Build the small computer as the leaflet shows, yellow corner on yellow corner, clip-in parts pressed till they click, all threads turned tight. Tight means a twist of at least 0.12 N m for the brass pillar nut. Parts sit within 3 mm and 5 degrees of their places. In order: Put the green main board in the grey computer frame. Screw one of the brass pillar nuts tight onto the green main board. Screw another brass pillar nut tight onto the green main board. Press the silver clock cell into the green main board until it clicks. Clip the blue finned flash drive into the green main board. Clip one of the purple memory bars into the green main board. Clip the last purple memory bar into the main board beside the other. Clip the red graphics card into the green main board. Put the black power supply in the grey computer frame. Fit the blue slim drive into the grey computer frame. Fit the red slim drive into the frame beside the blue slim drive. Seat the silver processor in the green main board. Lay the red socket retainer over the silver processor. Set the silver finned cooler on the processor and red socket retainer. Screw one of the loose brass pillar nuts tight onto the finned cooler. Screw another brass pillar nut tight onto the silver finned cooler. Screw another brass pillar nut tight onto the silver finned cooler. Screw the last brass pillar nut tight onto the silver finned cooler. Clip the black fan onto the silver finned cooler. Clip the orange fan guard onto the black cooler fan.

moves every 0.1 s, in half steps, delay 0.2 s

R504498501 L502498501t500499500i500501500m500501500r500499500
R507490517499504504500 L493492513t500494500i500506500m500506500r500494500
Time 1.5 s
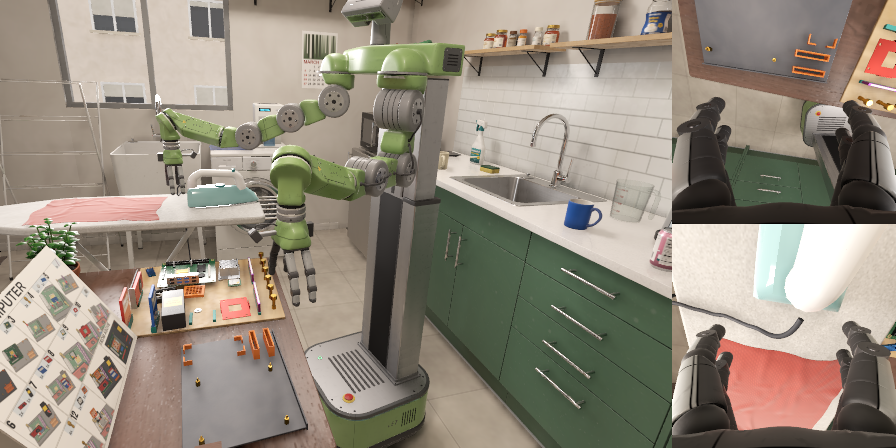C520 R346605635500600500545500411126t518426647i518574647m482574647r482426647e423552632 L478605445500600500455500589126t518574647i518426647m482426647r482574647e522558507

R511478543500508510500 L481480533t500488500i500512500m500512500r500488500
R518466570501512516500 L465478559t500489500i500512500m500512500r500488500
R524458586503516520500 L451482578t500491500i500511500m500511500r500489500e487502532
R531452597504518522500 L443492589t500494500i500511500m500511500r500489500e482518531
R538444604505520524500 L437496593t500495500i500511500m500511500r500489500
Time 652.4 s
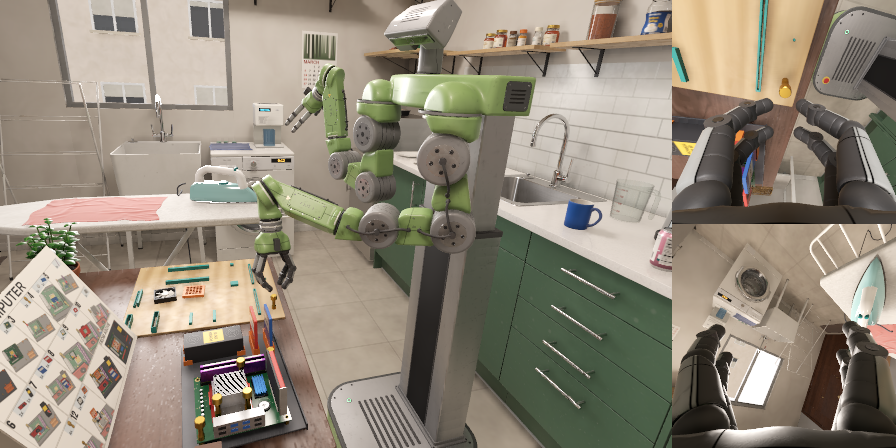C520 R469537661456562565445539426126t518426647i518574647m482574647r482426647e512570599 L462633495507598484590500544024t519520647i518480647m482480646r482520646e530583482

L507530499500474500500
L505536498502482501500
L505534498502490501500
L504526497
L503514499
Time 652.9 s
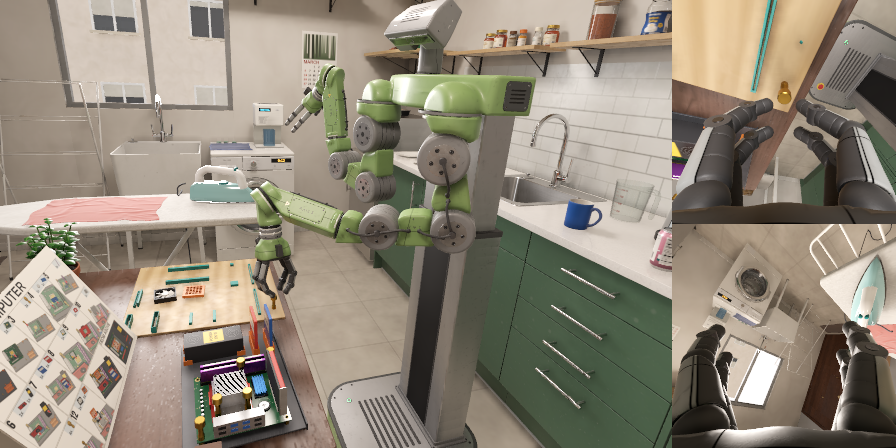C520 R469537661456562565445539426126t518426647i518574647m482574647r482426647e512570599 L463639495510598486581500558024t519520647i518480647m482480646r482520646e531585482

hold
hold
hold
L500500500t500495500i500506500m500505500r500495500
Lm500510500r500490500
Lt500495500i500506500m500505500r500496500
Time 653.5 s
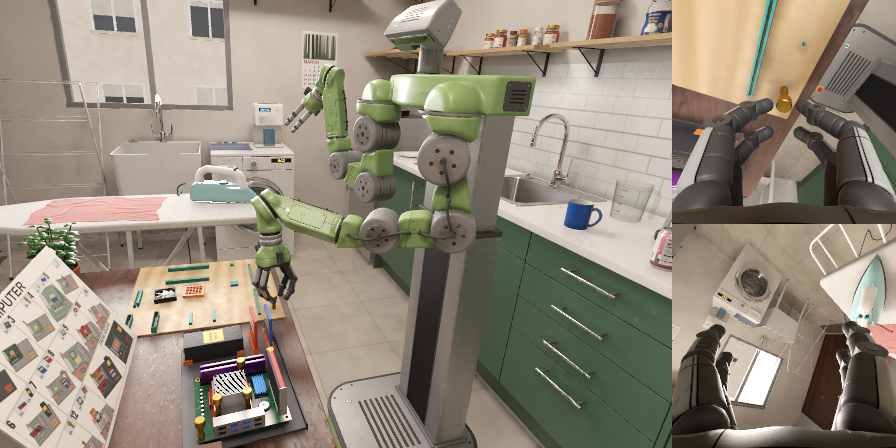C520 R469537661456562565445539426126t518426647i518574647m482574647r482426647e512570599 L463642495510599486581500559023t519519647i518481647m482480646r482520646e531586482

Lt500495500i500506500m500505500r500495500
Lt500497499i500505498m500503499r500497499
Lt500492497i500512495m500510496r500490496
Lt500487494i500519490m500516492r500484492
Lt500486493i500520490m500516492r500484492
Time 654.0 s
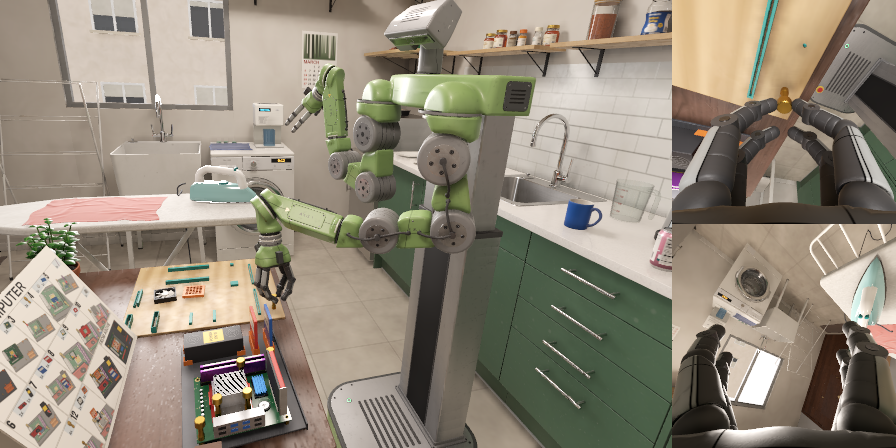C520 R469537661456562565445539426126t518426647i518574647m482574647r482426647e512570599 L463642495510599486581500559014t519515647i518486647m482490645r482510645e531586482

Lt500485493i500521491m500513494
Li500520491m500512495r500488495
hold
hold
L503482499
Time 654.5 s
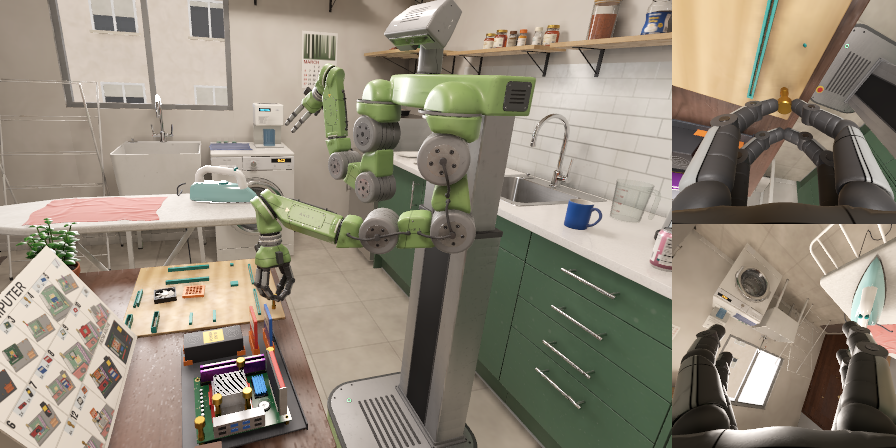C520 R469537661456562565445539426126t518426647i518574647m482574647r482426647e512570599 L463642495510599486581500559012t519514646i518486646m482495644r482506643e531586482

L501462498
L493440488500492500500
Re499500502 L485428471500482500500e478460494
L468426442500466500500
L455434414500450500500
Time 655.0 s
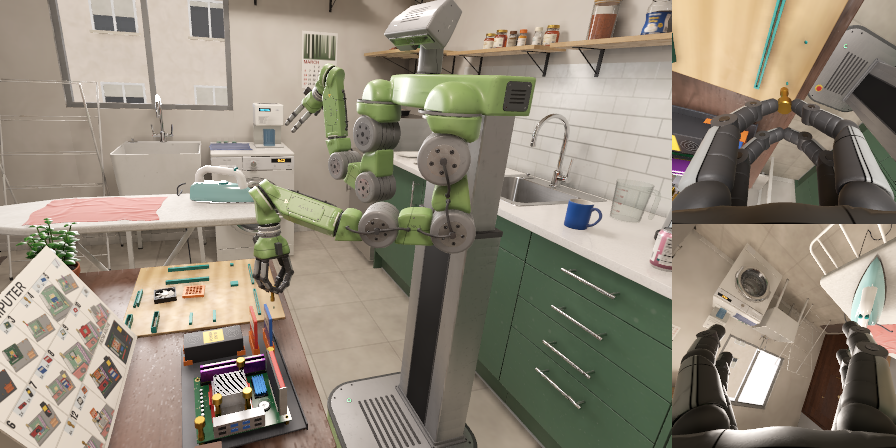C520 R469537661456562565445539426126t518426647i518574647m482574647r482426647e512570599 L462631492511599487577500563012t519514646i518486646m482495644r482506644e529580481

L449446394500438500500e444456464
L451458384500432500500
L458468378500430500500e449474449
L465476375499428502500
L473486372499428502500
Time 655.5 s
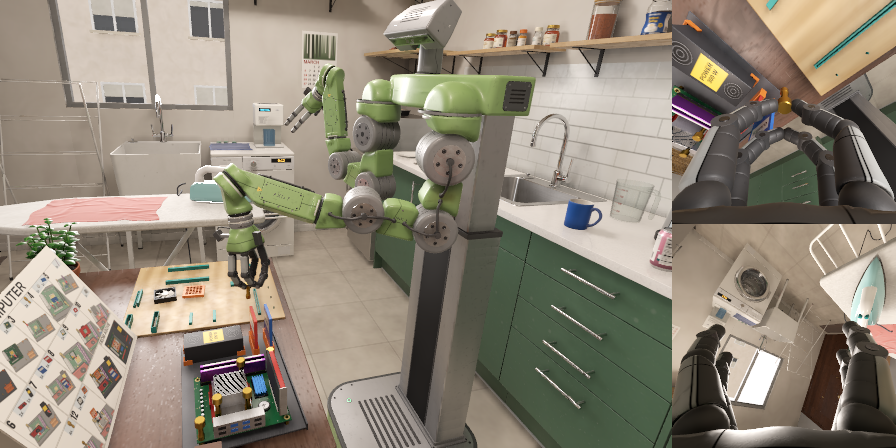C520 R469537661456562565445539426126t518426647i518574647m482574647r482426647e512570599 L449619466517598495534499594012t519514646i518486646m482495644r482506644e515569471

L481492369499428502500
L490498369499428502500e474492430
Re498500499 L495500371499430502500e478502430
L503504382499438502500e485500433
L507508397499448502500e492496443
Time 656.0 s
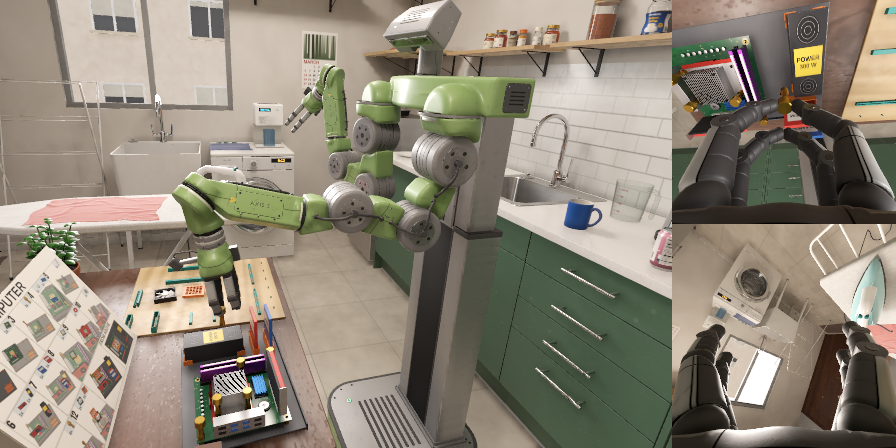C520 R469537661456562565445539426126t518426647i518574647m482574647r482426647e512570599 L444617433517598507470499595012t519514646i518486646m482495644r482506644e507564454

Re499502497 L509522429499462502500e497512459
L507530457499476502500e500520476
L504524482
hold
hold
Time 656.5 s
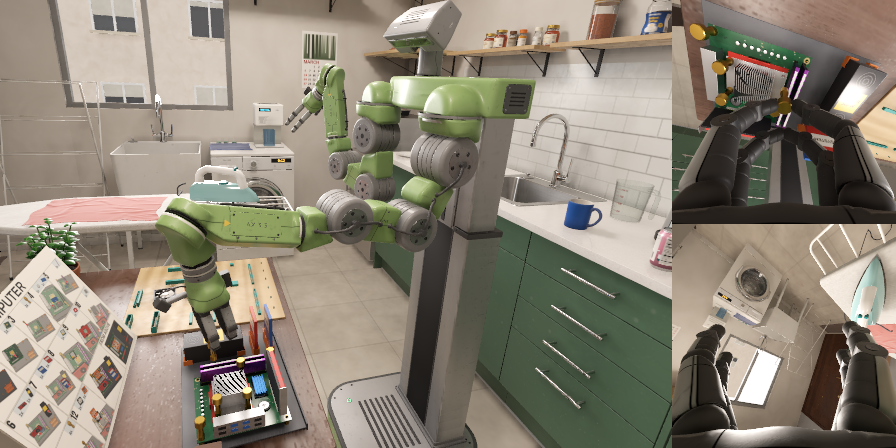C520 R469536661456562565445539426126t518426647i518574647m482574647r482426647e512570599 L446622416514598512443498582012t519514646i518486646m482495644r482506644e506565444

hold
L501522503497496501500
L500542504497490501500
L502548505
L501532503
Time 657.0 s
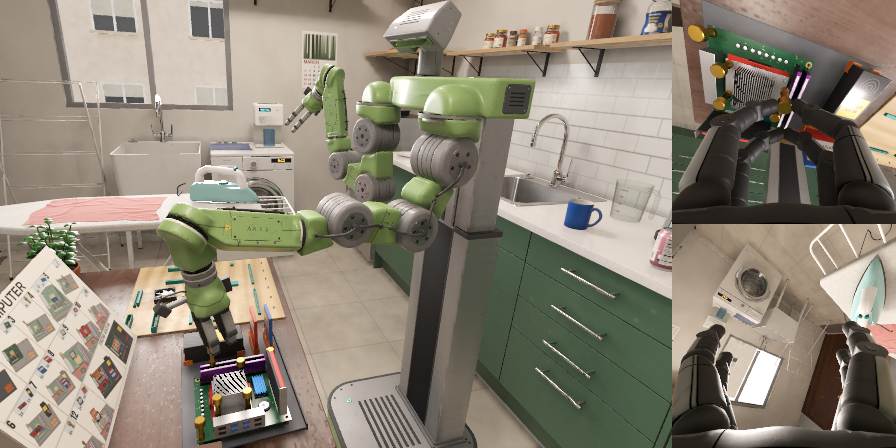C520 R469537661456562565445539426126t518426647i518574647m482574647r482426647e512570599 L445627417513599511440499580012t519514646i518486646m482495644r482506644e506569445

L502518501
hold
hold
hold
L505502498502500501500
L506506496504500502500
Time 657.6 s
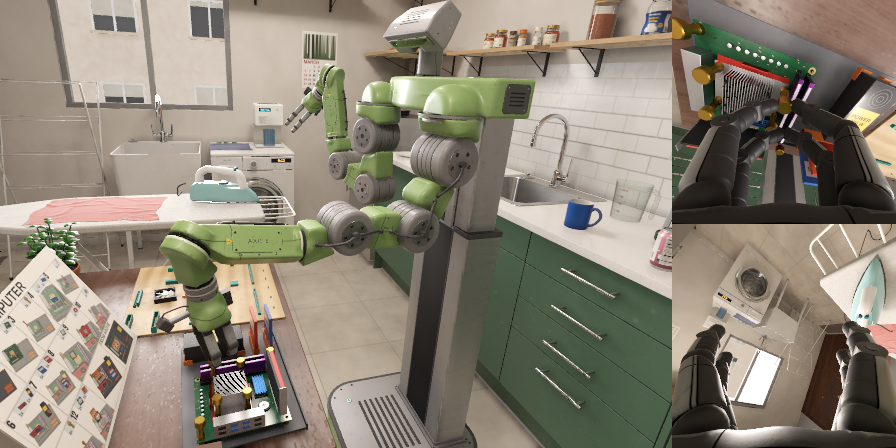C520 R469537661456562565445539426126t518426647i518574647m482574647r482426647e512570599 L445631417513599511439499579012t519514646i518486646m482495644r482506644e506571445

L506508496
L503508499
L502506501
L501504503
L501504503
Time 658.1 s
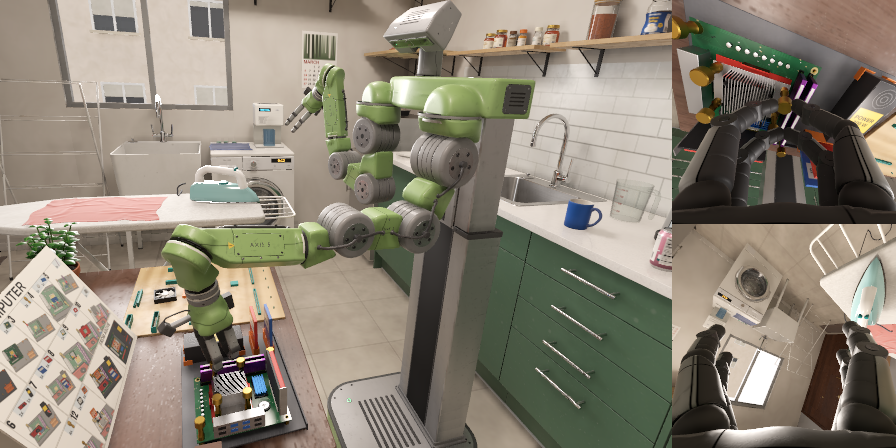C520 R469536661456562565445539426126t518426647i518574647m482574647r482426647e512570599 L446633417512598512439498579012t519514646i518486646m482495644r482506644e507572444

L500504500
L502504496
L504504495
L505504498
L506504501
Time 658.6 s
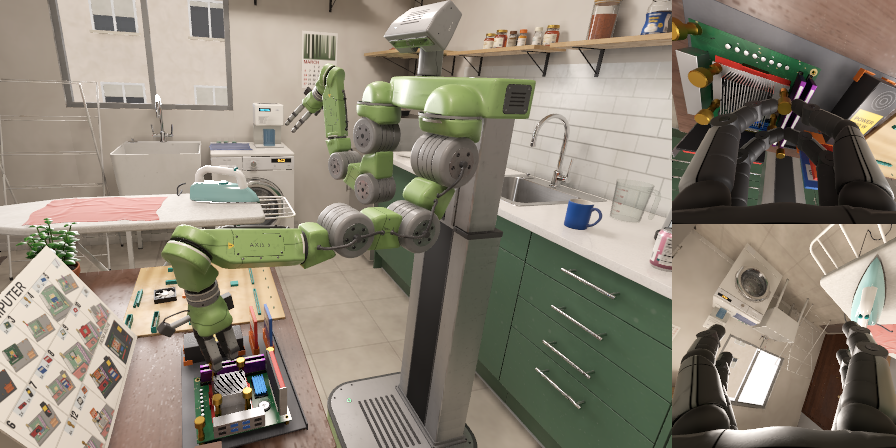C520 R469537661456562565445539426126t518426647i518574647m482574647r482426647e512570599 L445633417512599512439498579012t519514646i518487646m482495644r482506644e506572444

L504506502
hold
L502506501
hold
hold
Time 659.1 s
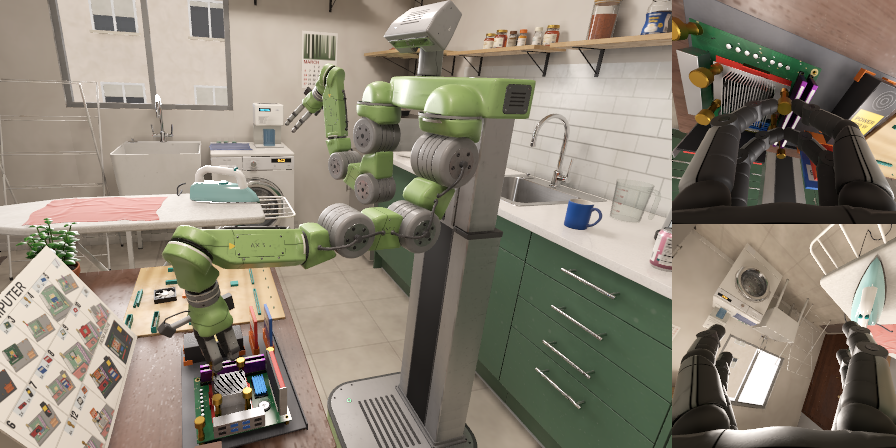C520 R469537661456562565445539426126t518426647i518574647m482574647r482426647e512570599 L445633417512599512439498579012t519514646i518486646m482495644r482506644e507573444

L504502502
L504498502
L504498502
L504498502
hold
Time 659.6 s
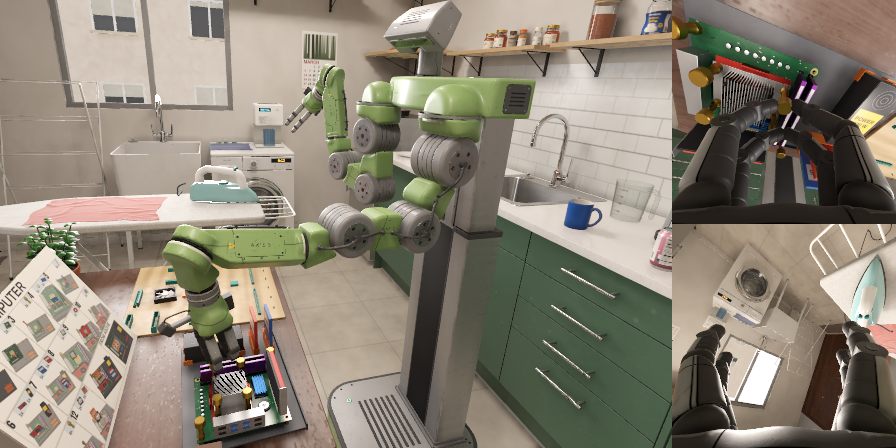C520 R469537661456562565445539426126t518426647i518574647m482574647r482426647e512570599 L446633417512599512439498579012t519514646i518486646m482495644r482506644e507572444

L504498502
L504500500
L504502500
L503506499
L502508501
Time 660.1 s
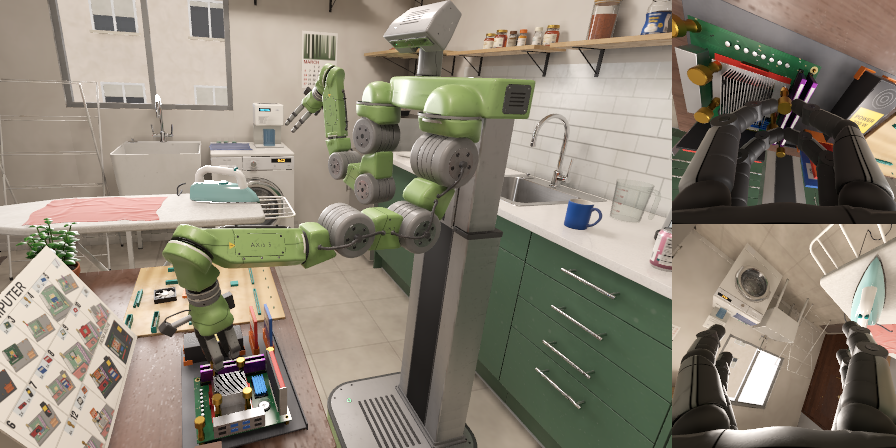C520 R469536661456562565445539426126t518426647i518574647m482574647r482426647e512570599 L446633417512598512439498579012t519514646i518486646m482495644r482506644e507572445

hold
hold
hold
L503502499
L503498499
L501498498
